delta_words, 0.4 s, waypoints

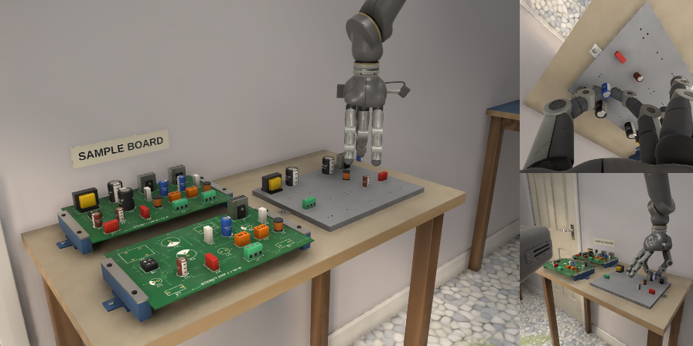R 243 328 1083, -1 100 0, -18 0 -98, 13, tips 0 -20 175, 30 112 167, 0 17 177, -30 112 167. Base. Camera 404, -1 34 94, 100 2 0

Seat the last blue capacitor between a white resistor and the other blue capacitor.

R left 71 up 42 near 83 cw 22 close 13t500507498i500488507m500488496r500487508 B500500500
